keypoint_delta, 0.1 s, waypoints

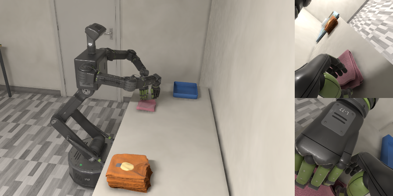R 83 998 1868, -6 98 -19, 10 19 98, 39, tips 15 20 124, 21 74 125, 4 74 125, -12 74 121, -27 76 109. L 1 1000 1873, 12 97 -21, 13 19 97, 39, tips 14 -20 124, 21 -74 126, 4 -74 125, -13 -74 122, -27 -76 110. Base. Camera 1827, 2 47 88, 100 -4 0

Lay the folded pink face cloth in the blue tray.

R501498514501502501502500511t501499500i500501500m500501500r500500500l500501500 L502499517500501505499500496t501502500i500499500m500501500r500499500l500499500 B499500500
